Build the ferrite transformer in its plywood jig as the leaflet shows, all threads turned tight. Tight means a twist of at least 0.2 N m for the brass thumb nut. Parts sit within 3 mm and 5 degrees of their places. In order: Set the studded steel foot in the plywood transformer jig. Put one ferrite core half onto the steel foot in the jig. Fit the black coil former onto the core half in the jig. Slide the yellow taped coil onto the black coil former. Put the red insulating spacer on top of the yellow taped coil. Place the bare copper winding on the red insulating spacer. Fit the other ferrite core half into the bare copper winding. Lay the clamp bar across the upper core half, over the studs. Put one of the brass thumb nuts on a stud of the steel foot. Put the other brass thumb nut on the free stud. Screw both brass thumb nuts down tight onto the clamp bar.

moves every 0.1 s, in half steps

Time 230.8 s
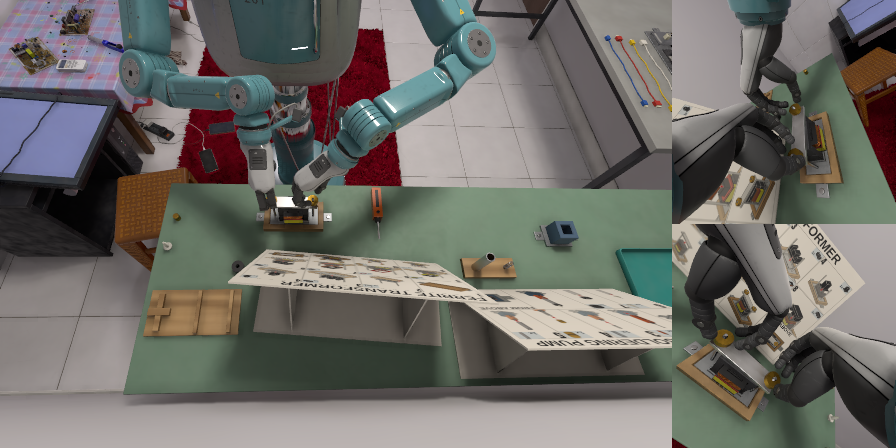C564 R471660345500600500506500400019t508530623i523567625m506562623e404631400 L494660346500600500586500551023t523473624i526433626m505437625e570610403

R493448504502496496500t506484501i500514501m500517502 L511448504505496503500t493513500i499488499m501484500
R475446511502490487500t505489501i500509500 L522444510511490509500t494510500i498491499m501488500
R459446517505482478500t503495501i500502500m500505501 L537446519517484514500t496505500
R446450523508478472500m500502501 L550450525524478519500i499499500m500498501e549476532
R438454526508474467500 L556454529527474522500e552476540
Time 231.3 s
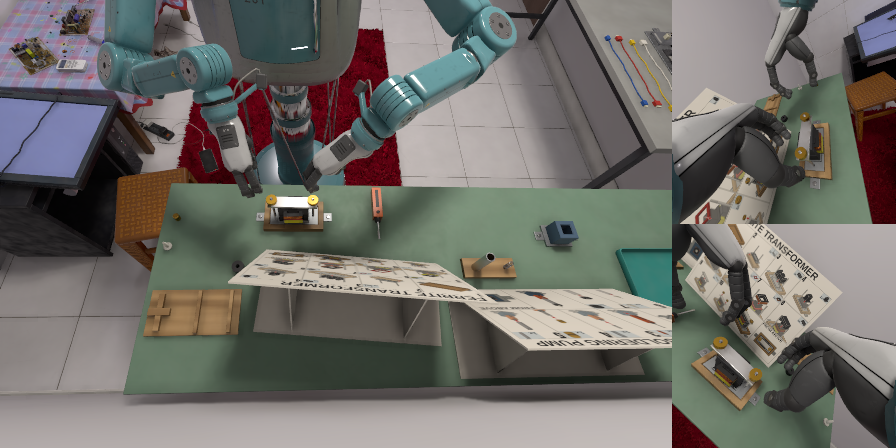C564 R462646349517598505520502402046t514516624i524577625m506577625e392630401 L503646351487598513578502562046t516484624i524422625m506422625e578605407

R437456528510472465500t501500500 L559456529527474522500t499500500
R441460527508474467500 L556460529527476522500
R452466520506480474500 L546466524523480517500
R465476514504486480500 L533476517516486513500
R482486507504492489500 L516488510509494508500
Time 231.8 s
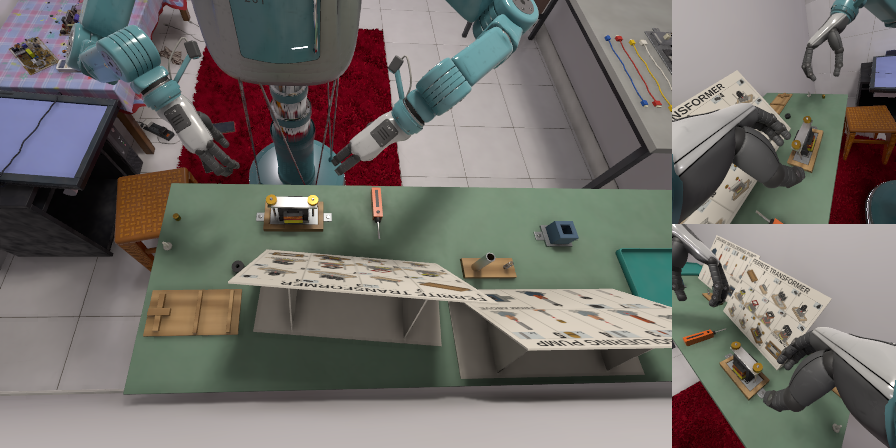C564 R450637355538591515538499407046t515516624i524577625m506577625e373628410 L514637357468591527566501575046t515484624i524423625m506422626e589601418

L505496503504498502500
hold
hold
hold
hold
